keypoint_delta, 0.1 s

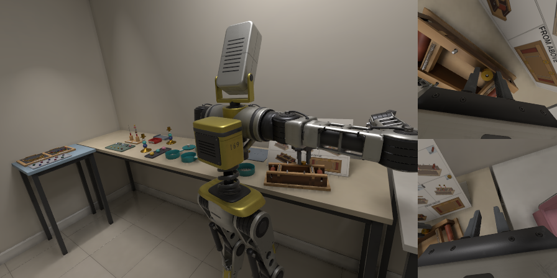R 650 374 812, 45 70 55, 78 0 -63, 29. L 434 500 1011, 0 100 0, 100 0 8, 33. Base. Camera 592, -3 31 95, 99 11 0

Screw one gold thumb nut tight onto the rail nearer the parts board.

R500500500 L500500500491501527509501475 B500500500
